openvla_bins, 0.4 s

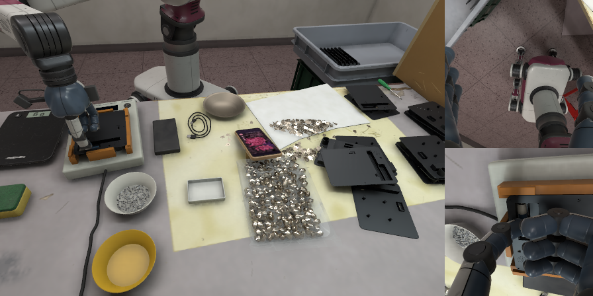R -319 -12 575, 3 83 56, -31 -53 79, 0, tips 0 -1 145, 23 11 108, 0 12 108, -23 11 109. L 331 -586 821, -4 70 71, -57 57 -59, 126, tips 0 76 145, 23 -74 147, 0 -74 147, -23 -74 147. Camera 489, 4 -70 -72

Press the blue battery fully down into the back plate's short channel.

130 109 108 137 127 130 0 128 128 128 128 128 128 128 128 128 128 128 128 128 128 128 128 128 128 255 128 128 128 128 128 128 128 128 128 128 128 128
